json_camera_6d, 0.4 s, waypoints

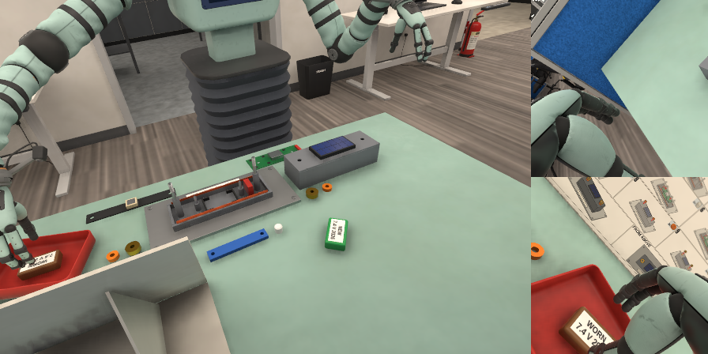R -419 125 532, 9 80 59, 41 51 -75, 51, tips 13 8 105, 18 71 105, 3 71 105. L 358 -315 762, 9 79 60, -40 -53 75, 81, tips 13 10 103, 18 -89 104, 3 -90 105. Base. Camera 1293, -9 -79 -60
{"right": {"position": [-0.419, 0.125, 0.532], "rotation": [0.907, -0.312, 0.284, 0.412, 0.511, -0.754], "gripper": 0.051, "thumb": [0.013, 0.008, 0.105], "index": [0.018, 0.071, 0.105], "middle": [0.003, 0.071, 0.105]}, "left": {"position": [0.358, -0.315, 0.762], "rotation": [-0.913, 0.306, -0.269, -0.398, -0.526, 0.751], "gripper": 0.081, "thumb": [0.013, 0.010, 0.103], "index": [0.018, -0.089, 0.104], "middle": [0.003, -0.090, 0.105]}, "base": [0.000, 0.000, 0.000]}

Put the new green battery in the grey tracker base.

{"right": {"position": [-0.348, 0.074, 0.520], "rotation": [0.834, -0.392, 0.389, 0.544, 0.458, -0.703], "gripper": 0.051, "thumb": [0.013, 0.007, 0.105], "index": [0.018, 0.071, 0.105], "middle": [0.003, 0.071, 0.105]}, "left": {"position": [0.358, -0.315, 0.762], "rotation": [-0.913, 0.305, -0.270, -0.398, -0.526, 0.752], "gripper": 0.081, "thumb": [0.013, 0.010, 0.103], "index": [0.018, -0.089, 0.104], "middle": [0.003, -0.090, 0.105]}, "base": [0.000, 0.000, 0.000]}
